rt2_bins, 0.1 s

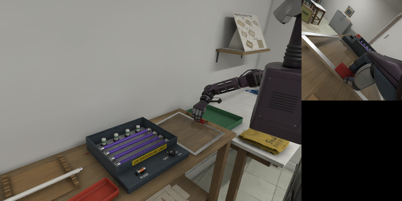R 440 -259 53, 0 25 -97, 3 97 25, 6, tips 14 28 104, 18 47 106, 5 46 105, -11 44 103, -24 42 92. Base. Camera 19 758 591, 57 -73 -38, -78 -63 4

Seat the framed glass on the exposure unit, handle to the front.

0 128 132 142 124 130 130 255 128 128 128 128 128 128 128 128 128 128 128 128 128 128 128 128 128 128
